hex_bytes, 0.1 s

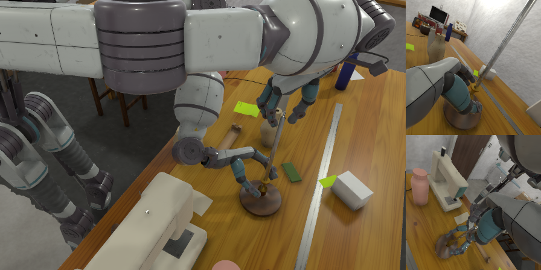R 205 471 541, 0 100 1, -100 0 -7, 25, tips 21 35 153, 30 81 155, 6 81 155. L 205 741 549, 66 53 -53, -66 7 -75, 64, tips 21 -16 153, 30 -100 155, 6 -100 155. Base. Camera 1602, 2 70 71, 100 -3 0

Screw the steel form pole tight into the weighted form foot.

8007FD8267FF7FD7D5C958008008008008008008008008007B881084181876A83E763800800800800800800800800800800800800
